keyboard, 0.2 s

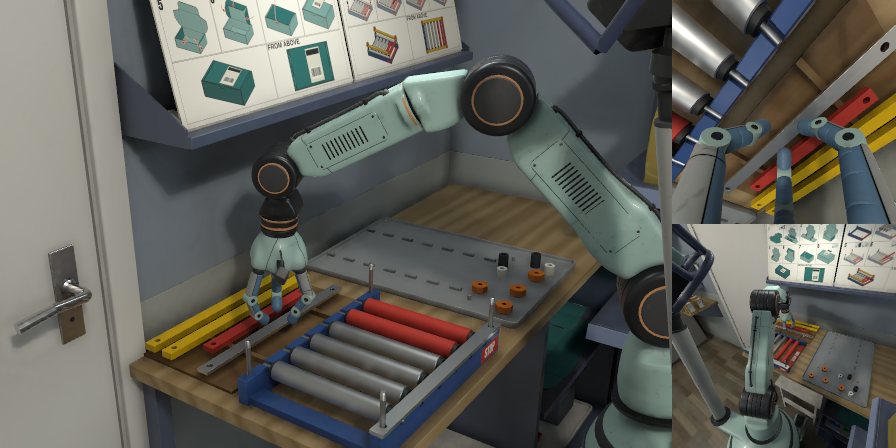R -102 618 1165, -5 100 4, -92 -6 39, 35, tips 0 -26 147, 22 13 146, -22 13 147. Base. Camera 1527, 0 37 93, 100 1 0

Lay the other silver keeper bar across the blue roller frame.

> a6 f9 w19 k2 e8 l1
